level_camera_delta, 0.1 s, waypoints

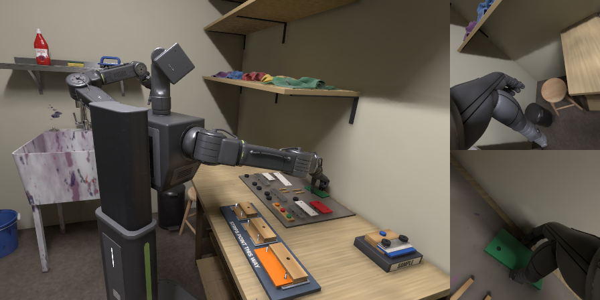R 492 538 1079, 0 100 1, 89 0 46, 48, tips 13 9 105, 20 68 105, 5 69 105, -8 34 50, -18 34 45. L -373 187 1355, 0 100 0, -60 0 -80, 81, tips 13 10 103, 18 -89 104, 3 -90 105, -11 -90 102, -24 -88 86. Base. Camera 559, 2 31 95, 100 -6 0

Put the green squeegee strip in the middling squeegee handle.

R500494500499499500485t500508500i500496500m500499500r500501499l500501499 L501500500500500500500 B500499500
